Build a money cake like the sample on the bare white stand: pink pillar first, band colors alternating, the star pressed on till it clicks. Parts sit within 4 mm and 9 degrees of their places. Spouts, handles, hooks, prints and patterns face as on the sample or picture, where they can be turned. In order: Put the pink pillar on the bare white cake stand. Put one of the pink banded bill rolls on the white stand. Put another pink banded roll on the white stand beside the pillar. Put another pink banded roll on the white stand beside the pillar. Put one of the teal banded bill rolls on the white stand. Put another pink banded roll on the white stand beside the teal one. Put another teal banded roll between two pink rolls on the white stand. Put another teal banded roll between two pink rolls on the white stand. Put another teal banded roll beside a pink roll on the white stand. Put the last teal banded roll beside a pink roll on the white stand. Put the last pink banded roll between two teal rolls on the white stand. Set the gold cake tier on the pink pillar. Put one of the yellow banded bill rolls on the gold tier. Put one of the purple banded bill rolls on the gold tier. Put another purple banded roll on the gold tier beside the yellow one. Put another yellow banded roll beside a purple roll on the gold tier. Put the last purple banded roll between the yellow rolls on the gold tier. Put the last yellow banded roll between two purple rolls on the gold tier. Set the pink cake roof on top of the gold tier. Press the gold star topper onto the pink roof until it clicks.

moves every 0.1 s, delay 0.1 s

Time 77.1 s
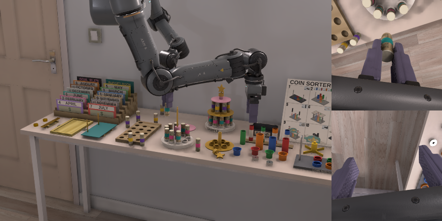C519 R583635630500600500509500600094e496591606 L508652717498600503567503426019e494564788

L532505510500482500500
L530508514501482500500
L529513515501482500500
L527517514500482500500
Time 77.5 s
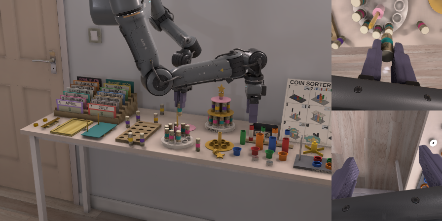C519 R583635630500600500509500600094e496591606 L522656723497600503585504448019e497563788

L521522511500483500500
L515525509500484500500
L509524505500486500500
L504520502500489500500
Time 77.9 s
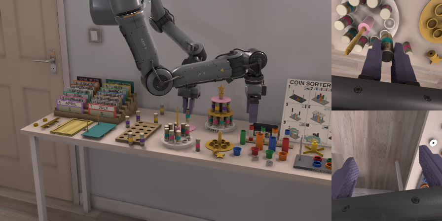C519 R583635630500600500509500600094e496591606 L529666727496600502595504470019e497566786

L502512500500494500500
hold
hold
hold
hold
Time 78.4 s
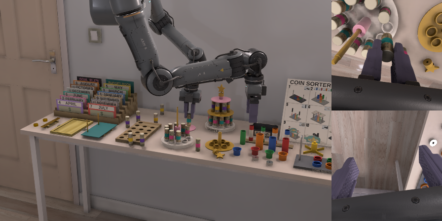C519 R583635630500600500509500600094e496591606 L530669727496600501597504475019e496567785

hold
L499513501
L499526501500499500500
L499531500
L500529500
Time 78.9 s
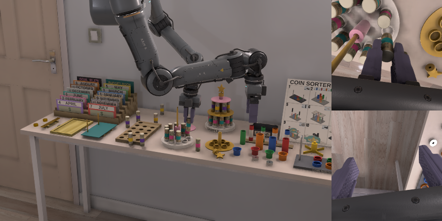C519 R583635630500600500509500600094e496591606 L530679728495600501597505476019e496570782

L500523500
L501516500
L501509500
L500504500500500500510
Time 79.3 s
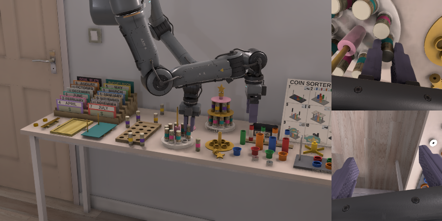C519 R583635630500600500509500600094e496591606 L530687728496600501597505476019e496573779

hold
L500500500
hold
hold
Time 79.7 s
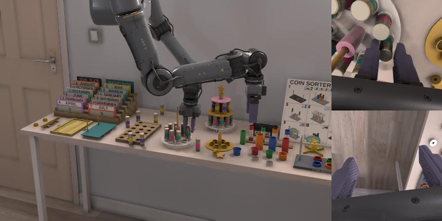C519 R583635630500600500509500600094e496591606 L530687728496600501597505476029e496573778

hold
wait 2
L501488500
L502476498500501499500
L506478489500507499500
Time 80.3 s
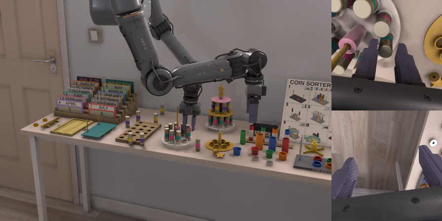C519 R583634630500600500509500600094e496591606 L530681727496600501597504476029e496571781

L509487478499513499500
L513494469499515499500
L513499469500516499500
L513505470499515499500
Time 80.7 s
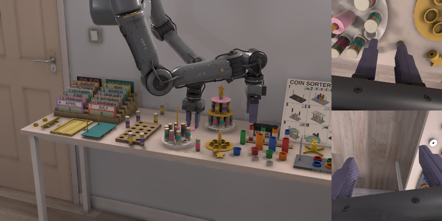C519 R583635630500600500509500600094e496591606 L536678716498600501589502455029e501575775

L511510474499514499500
L508514482499512499500
L504515490500509499500
L502509497500505499500
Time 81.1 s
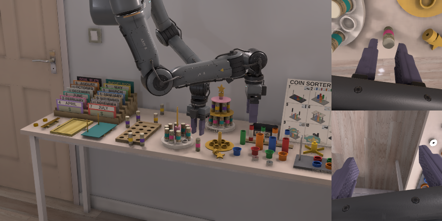C519 R583635630500600500509500600094e496591606 L539684707500600500580500439029e506579767

hold
hold
L500500500
L499502500
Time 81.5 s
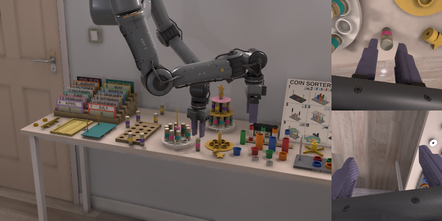C519 R583635630500600500509500600094e496591606 L540684707500600500579500438029e506579767

L500511500
L500520500
L500518499
L500511500500499500488
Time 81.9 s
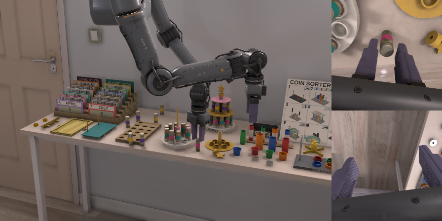C519 R583635630500600500509500600094e496591606 L539691707500600500579500438029e506580765

L501505500
L500502500
L500501501
hold
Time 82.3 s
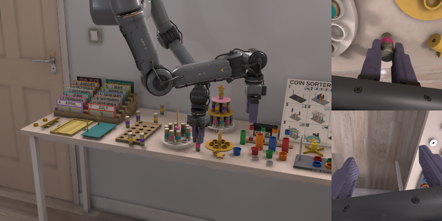C519 R583635630500600500509500600094e496591606 L540692707500600500579500439019e506581764

hold
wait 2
L500489500
L500479500500499500500
L500482501500493500500
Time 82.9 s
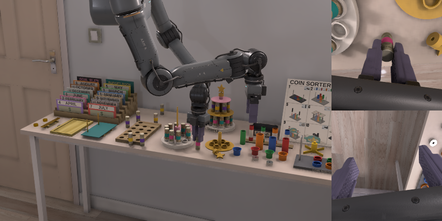C519 R583635630500600500509500600094e496591606 L540688707500600500580500440019e506579766

L499491501500486500500
L498495500500482500500
L498495501500481500500
L498496501500482500500
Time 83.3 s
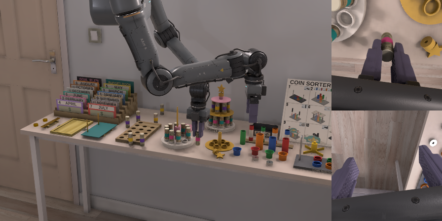C519 R583635630500600500509500600094e496591606 L539684708500600500592500461019e502580767

L498496503500482500500
L497496502500481499500
L497496502500482499500
L498496502500482500500
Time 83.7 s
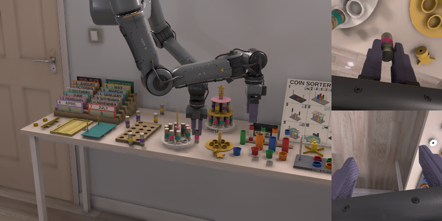C519 R583635630500600500509500600094e496591606 L538682709501600500599499489019e497581768

L498495503500481500500
L498496503500481500500
L497497503500482500500
L497496502500482499500
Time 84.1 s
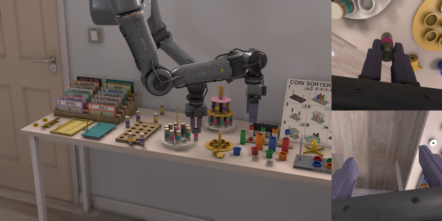C519 R583635630500600500509500600094e496591606 L537681710501600500598499518019e492582768

L497496503500482499500
L497496503500482500500
L497496502500481500500
L497497502500481500500
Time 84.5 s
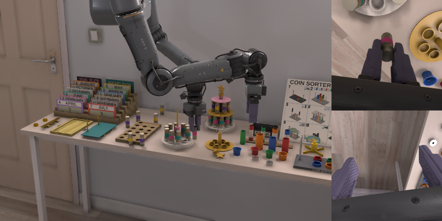C519 R583634630500600500509500600094e496591606 L536679711502600501589498545019e487583768

L497497503500482500500
L497496503500482499500
L497496503500482499500
L497497503500482500500e490502498
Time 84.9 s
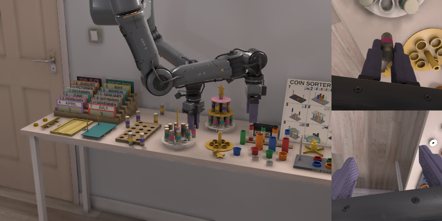C519 R583635630500600500509500600094e496591606 L534677712502600501573498569019e481584767

L497496503500481500500
L497496503500481500500
L496497503501482500500
L497497503501482500500
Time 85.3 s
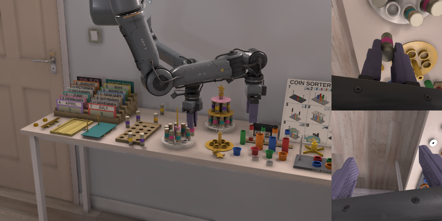C519 R583635630500600500509500600094e496591606 L533676714502600502550497587019e475585765

L498496503500482500500
L497496503500482500500
L497497503500482500500
L497497503500481499500
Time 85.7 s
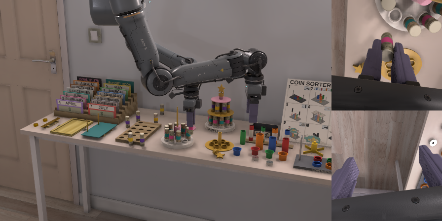C519 R583635630500600500509500600094e496591606 L531674715501600502524498597019e469586761

L497497503501481499500
L497497503501482500500
L497496502500482500500
L496496503500481500500
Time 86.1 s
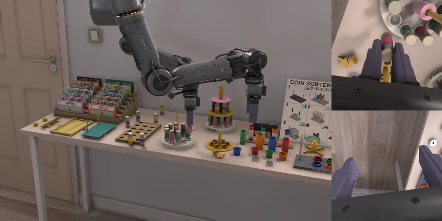C519 R583634630500600500509500600094e496591606 L530672716501600503495497600019e462587757

L496497503500481500500
L497497503501482500500
L497497503501482500500
L497497503500482500500e489500490
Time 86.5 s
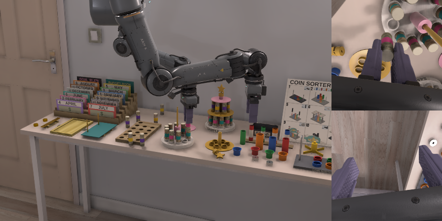C519 R583635630500600500509500600094e496591606 L528671718499600504466496594019e456588751

L496497503500482500500
L497497503501481500500
L496497503501481500500
L496497503500482500500
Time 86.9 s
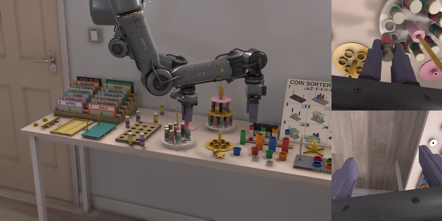C519 R583635630500600500509500600094e496591606 L527670719498600504441496580019e450587746

L497498504500484500500
L497500503500486500500
L498501502500489500500
L499501501500494500500
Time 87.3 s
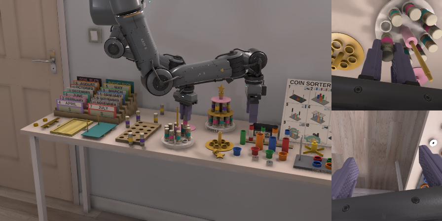C519 R583635630500600500509500600094e496591606 L525669720497600503425496566019e447587741

L500500500
hold
hold
L500513499
L501526499
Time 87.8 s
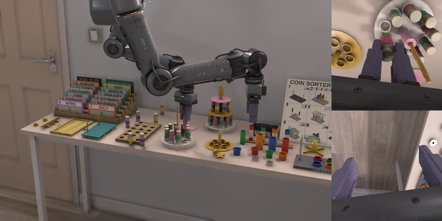C519 R583635630500600500509500600094e496591606 L525670720497600503424496564019e448587743

L501531500e519501522
L500530500
L500523501
L499516500
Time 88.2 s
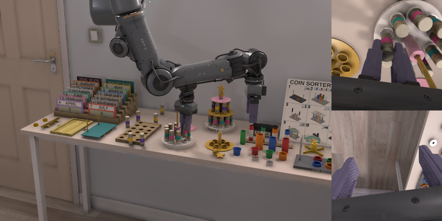C519 R583635630500600500509500600094e496591606 L525683720497600503424495565019e455588750

L500509499
L500504500
hold
hold
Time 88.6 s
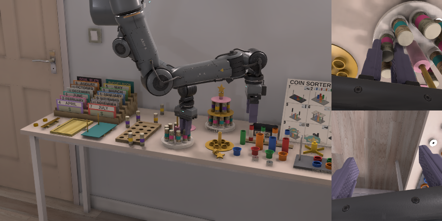C519 R583635630500600500509500600094e496591606 L525687720497600503424496564019e456588750

L500500500
hold
L500500500500499500510
hold
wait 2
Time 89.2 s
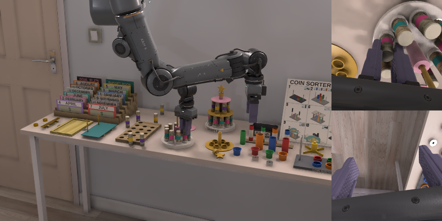C519 R583635630500600500509500600094e496591606 L525687720497600503423496564022e456588750

hold
hold
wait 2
L500488499
L501477499500502500500
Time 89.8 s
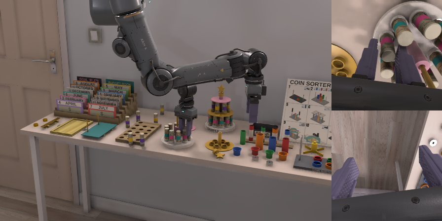C519 R583635630500600500509500600094e496591606 L526685720497600503423496564029e455588750

L504481500500508500500
L509490500500514500500
L513495500500517500500
L513497500500518500500
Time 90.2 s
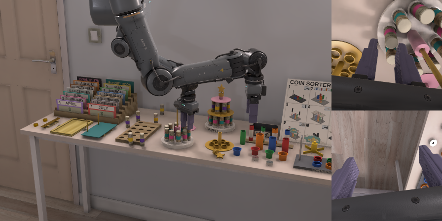C519 R583635630500600500509500600094e496591606 L529679720498600503436496577029e456588750

L512499501500518500500
L513500500499518500500e518501509
L514500500499518500500
L514500501500518500500
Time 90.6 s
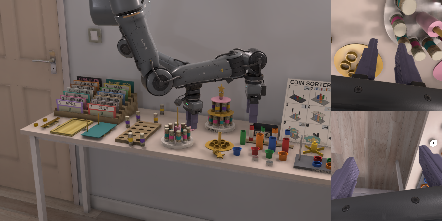C519 R583634630500600500509500600094e496591606 L535679720499600503460497592029e464589753

L512501500500518500500
L513500500499518500500
L513501501499518500500
L513501501500518500500
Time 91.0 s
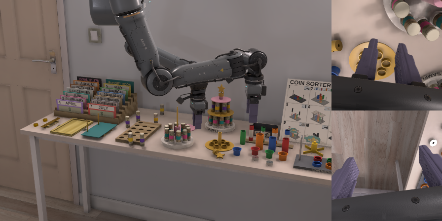C519 R583635630500600500509500600094e496591606 L541679721500600503488497599029e472589756

L512501500500518500500
L513500500499518500500
L513501500499518501500
L513501500500518500500
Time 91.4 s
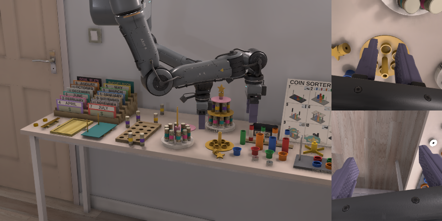C519 R583635630500600500509500600094e496591606 L546679721501600502516498599029e480588759

L513501500500518500500
L513501501500517500500
L513501500499517500500
L513501500500518501500
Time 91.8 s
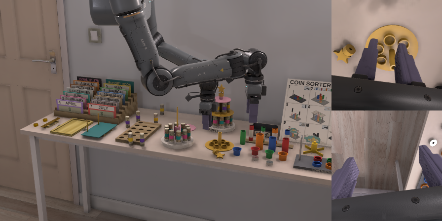C519 R583635630500600500509500600094e496591606 L552680721501600501542498591029e488587761

L513501500500518501500
L513501500499518500500
L512502501499518500500
L512502501500518500500
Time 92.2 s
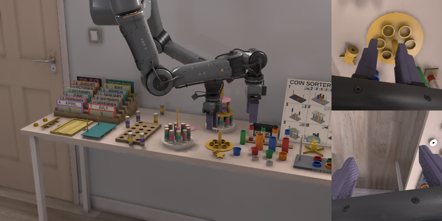C519 R583635630500600500509500600094e496591606 L558681721501600500566499575029e496585761

L513502500500518500500
L513502500500518500500
L512502501500517501500
L511503500500516501500
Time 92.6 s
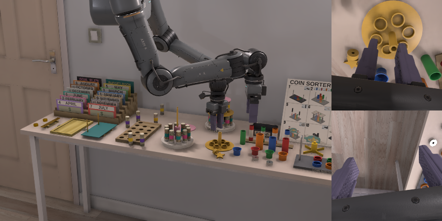C519 R583635630500600500509500600094e496591606 L563682722500600500584500554029e504583761

L509504500500514500500
L506504500500511500500
L503502501500506500500
hold
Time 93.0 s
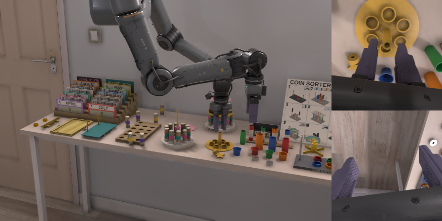C519 R583635630500600500509500600094e496591606 L566683722500600500592500539029e508582760

L500500500
hold
L500502500
L500513500
L500523500
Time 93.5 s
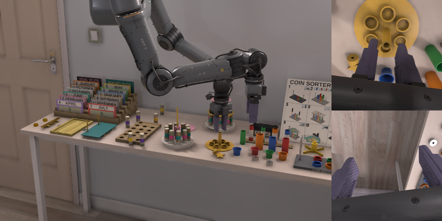C519 R583635630500600500509500600094e496591606 L566686722500600500592500540029e508582760

L499520500
L500512500500500500482
L500506500
hold
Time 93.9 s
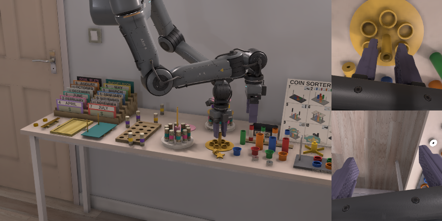C519 R583635630500600500509500600094e496591606 L566692722500600500592500540028e509583757

hold
hold
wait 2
L500488500
L500476500500501500500
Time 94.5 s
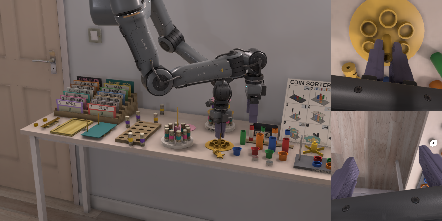C519 R583635630500600500509500600094e496591606 L566691722500600500592500540014e509583758

L499466501500508500500
L497459501500515500500
L494455502500518501500
L489455503500518501500
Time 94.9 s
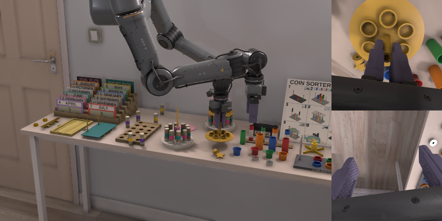C519 R583635630500600500509500600094e496591606 L565675722501600500597499525014e507579766

L484456504500519500500e500485523
L479459504500519500500e506477528
L474462505500519501500e509469531
L469466507500519501500e509464532
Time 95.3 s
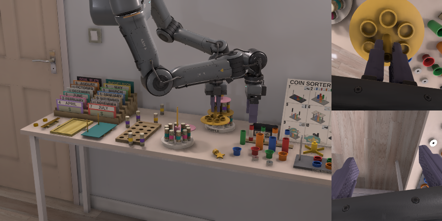C519 R583635630500600500509500600094e496591606 L557656723501600500600499496014e508569778

L464471507500519501500e506462531
L460475508500519501500e503462529
L458481508500519501500e499464526
L455488509500519501500e491472522
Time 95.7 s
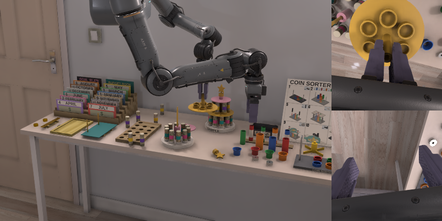C519 R583635630500600500509500600094e496591606 L541643726501600501595499468014e509553791

L455496509500518501500
L457502509500517501500
L465506507499514500500
L474508505499511500500
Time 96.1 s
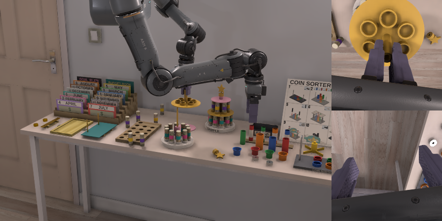C519 R583635630500600500509500600094e496592606 L522642730500600500582500443014e501546798

L486505503500506500500
hold
hold
hold
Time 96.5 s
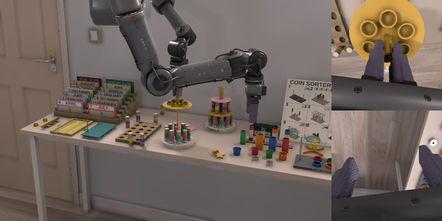C519 R583634630500600500509500600094e496591606 L516644731500600500578500437014e499545799

L501503499
L501506499
L500508500
L500510501500501500500
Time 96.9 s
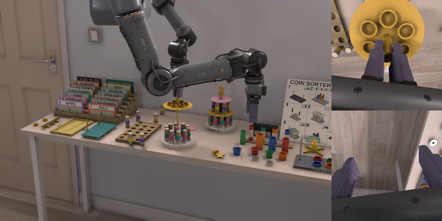C519 R583635630500600500509500600094e496592606 L517646730500600500578500437014e499546798

L500514500
L500519500
L501525499
L500529500
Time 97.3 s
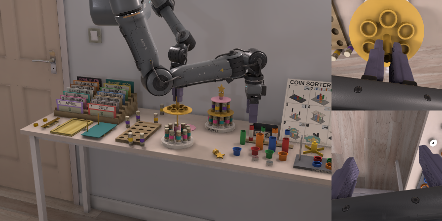C519 R583635630500600500509500600094e496592606 L517653731500600500577500437014e498550797

L500530500
L500528500
L500524500
L500519500
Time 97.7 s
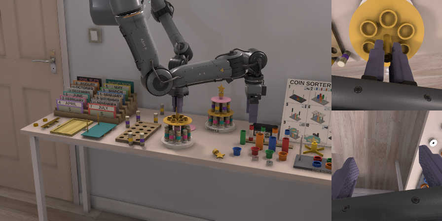C519 R583635630500600500509500600094e496592606 L517666731500600500577500437014e497555793

L500512500
L500505500500500500515
hold
L500500500
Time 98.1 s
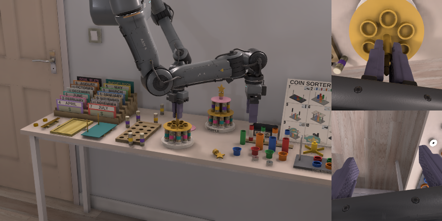C519 R583635630500600500509500600094e496591606 L517671731500600500577500437014e497557792

hold
L500500500
hold
hold
L500488500
